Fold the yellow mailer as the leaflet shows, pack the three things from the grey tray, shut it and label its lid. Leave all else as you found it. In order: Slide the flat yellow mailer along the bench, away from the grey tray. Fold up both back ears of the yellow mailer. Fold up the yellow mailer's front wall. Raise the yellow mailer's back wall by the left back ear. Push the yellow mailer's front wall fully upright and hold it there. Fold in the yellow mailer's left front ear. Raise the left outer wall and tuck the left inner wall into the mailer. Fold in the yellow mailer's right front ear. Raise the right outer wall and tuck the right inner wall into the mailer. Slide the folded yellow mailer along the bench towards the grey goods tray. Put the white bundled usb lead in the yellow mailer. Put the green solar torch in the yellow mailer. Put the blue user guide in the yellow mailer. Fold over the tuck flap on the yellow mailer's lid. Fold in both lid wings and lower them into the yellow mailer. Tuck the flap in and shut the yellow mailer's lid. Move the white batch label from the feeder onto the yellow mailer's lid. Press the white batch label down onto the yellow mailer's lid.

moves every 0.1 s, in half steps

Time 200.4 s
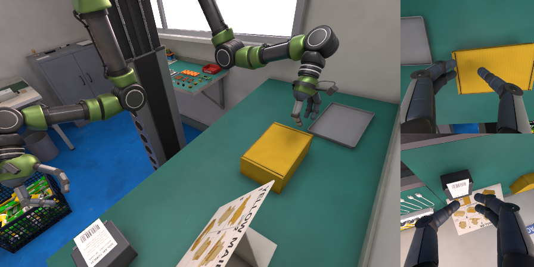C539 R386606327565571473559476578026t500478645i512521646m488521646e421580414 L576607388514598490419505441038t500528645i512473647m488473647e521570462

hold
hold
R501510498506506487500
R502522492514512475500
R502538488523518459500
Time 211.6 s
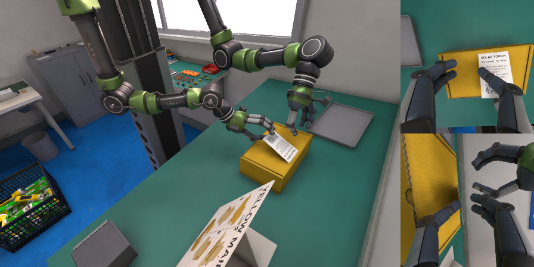C539 R545614382590526464522404486018t500480646i512514647m488514646e412580410 L570611381514598490419505441038t500528645i512473647m488473647e519570460

R497508503508500507500 L474516475
R497508503506500506500t500501500 L476514478
R497506503506500506500 L479512481
Rt500502500
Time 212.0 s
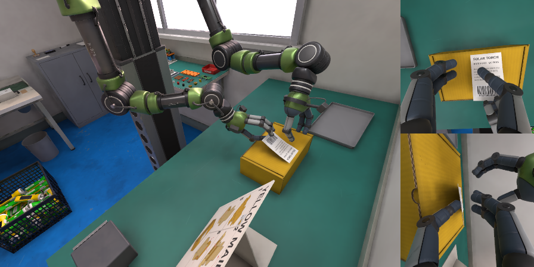C539 R544616382589531465526405482017t500480646i512515647m488514646e414580410 L566614377514598490419505441038t500528645i512473647m488473647e518570459

Rt500502500
hold
Rt500502500
hold
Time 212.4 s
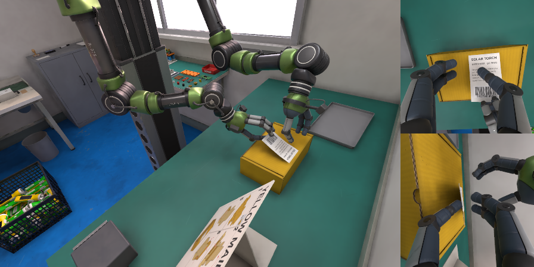C539 R544616382588531465526405481015t500482646i512515647m488514646e414580410 L566614376514598490419505441038t500528645i512473647m488473647e518570459

hold
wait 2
R496500501
hold
hold
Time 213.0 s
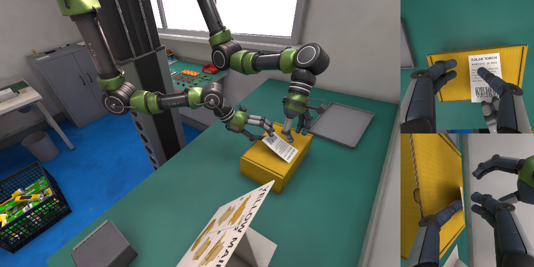C539 R544616382588531465526405481015t500483646i512515647m488514646e414580410 L566614376514598490419505441038t500528645i512473647m488473647e518570459

hold
hold
R497502501501500503500 L493502496
R497506503505500506500 L489506488
R496510505510500509500 L483510482
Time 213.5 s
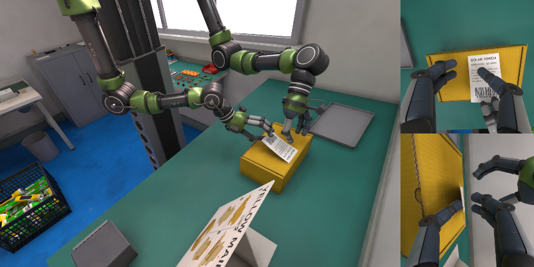C539 R544616382588533466527406481015t500483646i512515647m488514646e414580410 L565615376514598490419505441038t500528645i512473647m488473647e517570459

R494514506512500514500t500499500 L478512476
R494516506514500515500 L475514473
R494516506514500515500 L474514471
R494514506512500514500 L477518474
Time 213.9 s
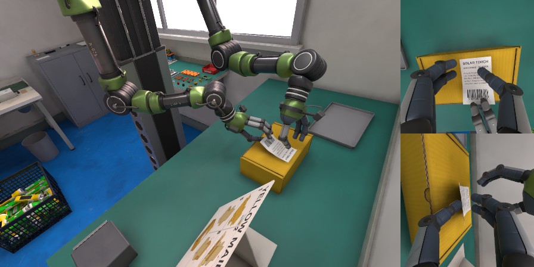C539 R543619383585541468534410474015t500482646i512515647m488515646e416580410 L562617372514598490419505441038t500528645i512473647m488473647e517569457

R494512506511500512500 L481524479
R496508505508500509500 L488532486
L492536493
L496536499
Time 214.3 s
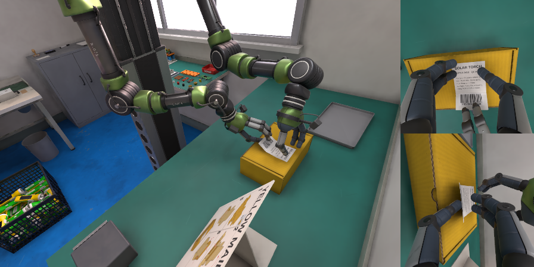C539 R543621383583548470539413470015t500482646i512515647m488515646e418580410 L560622369514598490419506441038t500528645i512473647m488473647e516569455

R497500501t500501500 L497530501
L497524501
L499516502
L499514502
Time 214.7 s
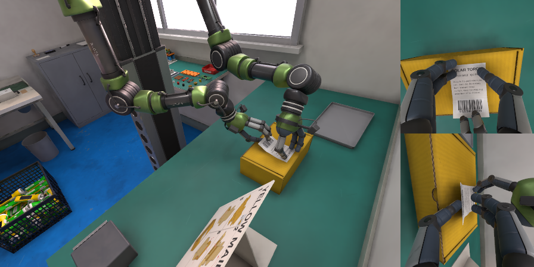C539 R542621384583548471539413470015t500483646i512515647m488515646e418580410 L560625368514598489419505441037t500527645i512473647m488473647e516569455

hold
Lt500502501
hold
hold
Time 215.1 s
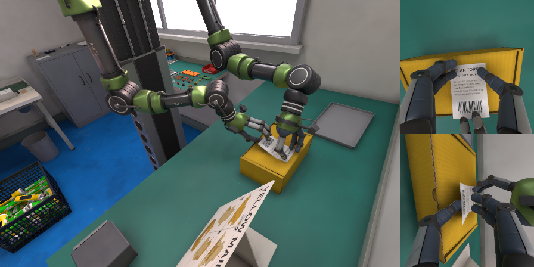C539 R542621384583548470539413470015t500483646i512515647m488515646e418580410 L560625368514598489419505441037t500527645i512473647m488473646e516568455

Lt500503502
hold
hold
R502500501 Lt500504502
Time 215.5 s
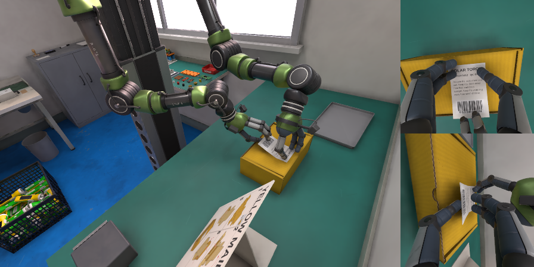C539 R542621384583548470539413470015t500483646i512515647m488515646e418580410 L559625368513598489419504441037t500527645i512473647m488473646e516568455

hold
Rt500500499
Lt500505502
hold
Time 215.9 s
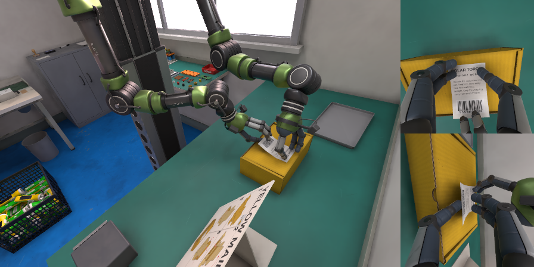C539 R543621384583548470539413470014t500483645i512515647m488515646e418580409 L560625368513598489419504441037t500527645i512473647m488473646e516568455

Rt500499500
R497498501t500500501m500501500 Lt500506501
R492498506
R484498510
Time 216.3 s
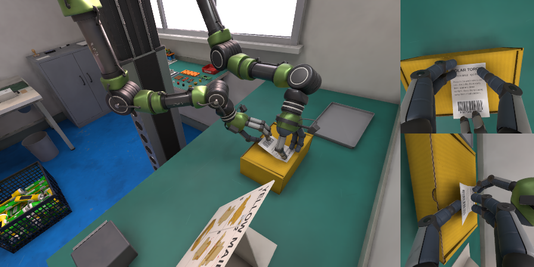C539 R542621384583548470539413470015t500482646i512515647m488515646e418580410 L560625368513598489419504441037t500527645i512473647m488473646e516568455

R479500514t500501500
R471498518t500502499 Lt500506502
R463496518t500503499
R457488510
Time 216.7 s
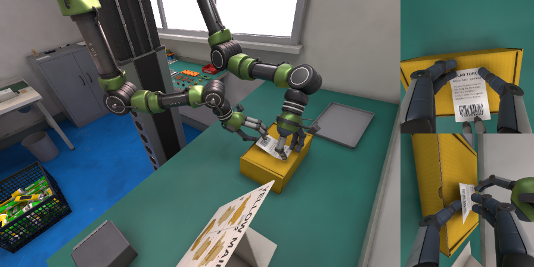C539 R539621385583548470539413470015t500483646i512515647m488515646e414580410 L560625368513598489419504441039t500529646i512473647m488473646e516569455

R448484498t500502499
R442476484t500500499
R435472473t500499500 Lt500503501
R430466468
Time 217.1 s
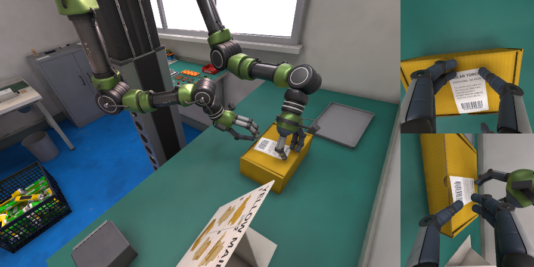C539 R530618384583548471539413469014t500484645i512515647m488515646e407579412 L560625368513598488419504441040t500530646i512473647m488473646e516568455

R427466465 Lt500502501
R432468468
R442472471
R456478480 Lt500502501
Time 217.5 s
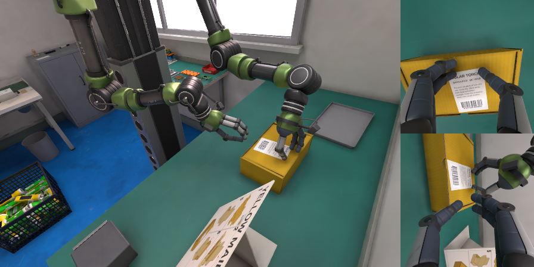C539 R520613379583548471539413469015t500483645i512515647m488515646e398578415 L560625368513598488419504441039t500529646i512473647m488473646e516568455

hold
Lt500502501
Lt500501501
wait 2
R500500500 L498496506
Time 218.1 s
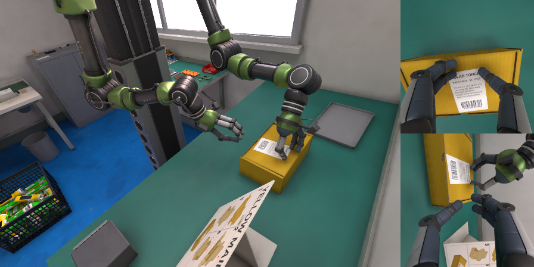C539 R516611377583548471539413469015t500483645i512515647m488515646e396578417 L560625368513598488419504441039t500529646i512473647m488473646e516568455

L495484509503496497500
L487482521503488499500
L478486529501482498500t500499500
L478504529501482498500t500498499
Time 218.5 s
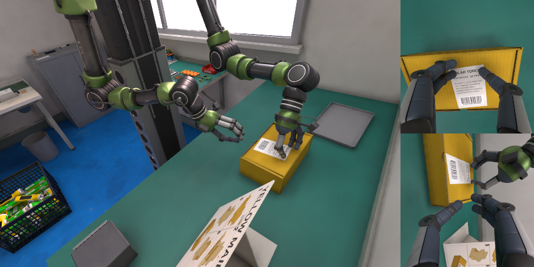C539 R517611377583548471539413469015t500483645i512515647m488515646e396578417 L559623370514598490422505437040t500530647i512473647m488473646e514570458

L483520520
L493524508
L497518501
L499502502
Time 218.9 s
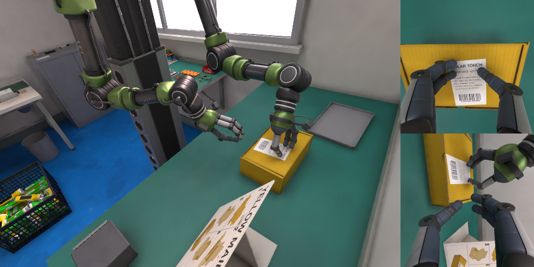C539 R516611377583548470539413470015t500483645i512515647m488515646e396577417 L556625372515598491425505434037t500527645i512473647m488473646e512572460

R500500500 L499490504
L488482513
L472478523500500500500t500501500
L461488532
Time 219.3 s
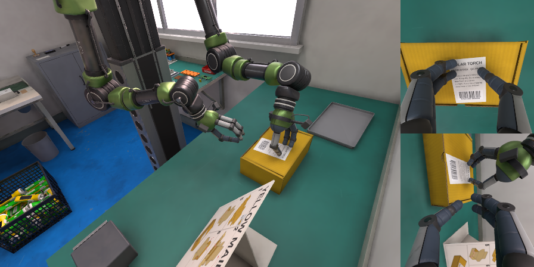C539 R517611377583548471539413469015t500483645i512515647m488515646e396578417 L555624373515598491426506433038t500528646i512473647m488473646e511573462

L458500533
L469518526
L483528514
L494524506
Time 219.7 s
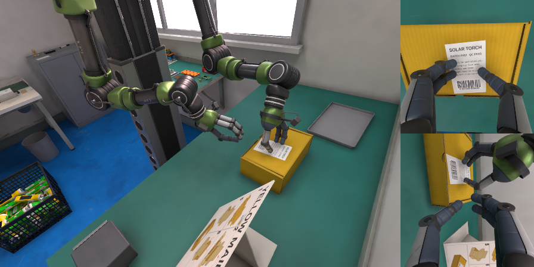C539 R516611377583548471539413470015t500483645i512515647m488515646e396578417 L550625378515598491426505433038t500528645i512473647m488473646e507575467

L497512501
L499496504
L496482507t500501501
L480476517
